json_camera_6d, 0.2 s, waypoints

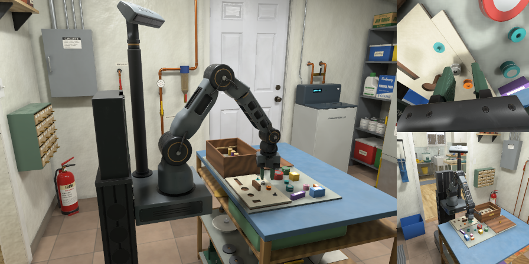R 303 193 1186, 1 96 27, 100 2 -10, 32. Base. Camera 561, -1 -96 -26
{"arm": {"position": [0.303, 0.193, 1.186], "rotation": [0.099, -0.265, 0.959, 0.995, 0.015, -0.098], "gripper": 0.032}, "base": [0.000, 0.000, 0.000]}

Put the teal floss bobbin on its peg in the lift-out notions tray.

{"arm": {"position": [0.342, 0.192, 1.198], "rotation": [0.155, -0.264, 0.952, 0.988, 0.029, -0.153], "gripper": 0.032}, "base": [0.000, 0.000, 0.000]}
